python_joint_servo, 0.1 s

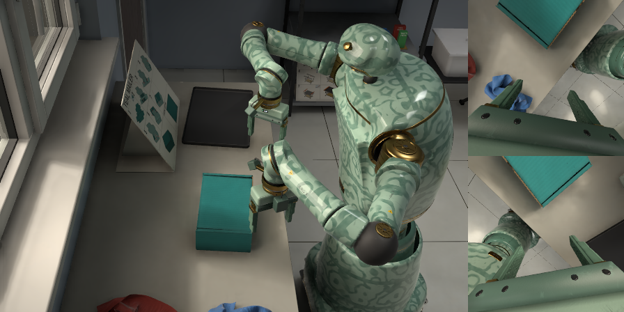R joints 116 26 -85 123 140 -115 79, 406 -67 913, 0 0 -100, 83 -56 0, 90. L joints 111 66 -81 124 141 -123 29, 448 288 909, 1 0 -100, -96 -30 -1, 90. Torso joints 173. Base. Camera 689 1274 1941, -11 -77 -63, -99 11 4
right.servo_j([2.023, 0.462, -1.476, 2.139, 2.444, -2.003, 1.376])
right.gripper.move(0.090)
left.servo_j([1.944, 1.158, -1.417, 2.168, 2.466, -2.150, 0.500])
left.gripper.move(0.090)
torso.move(0.173)
base.move(0.000, 0.000, 0.000)

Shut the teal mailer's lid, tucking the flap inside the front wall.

right.servo_j([2.024, 0.460, -1.477, 2.142, 2.445, -2.002, 1.379])
left.servo_j([1.943, 1.158, -1.417, 2.168, 2.465, -2.149, 0.499])
